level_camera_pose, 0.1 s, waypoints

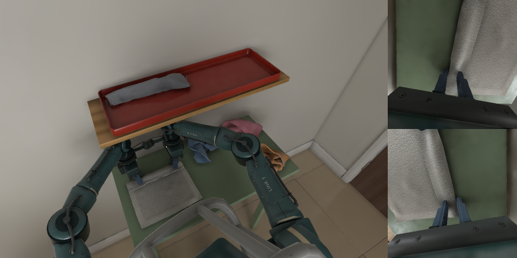R -95 819 534, 0 98 -18, -44 16 88, 22. L -233 819 461, 15 98 -10, 44 -16 -88, 22. Base. Camera 836, -1 75 67, 100 1 0
R476705384500598482456516588022 L442705365515598490544484412022 B500500500

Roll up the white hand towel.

R476705384502597477456522587013 L441705366517597485544479413014
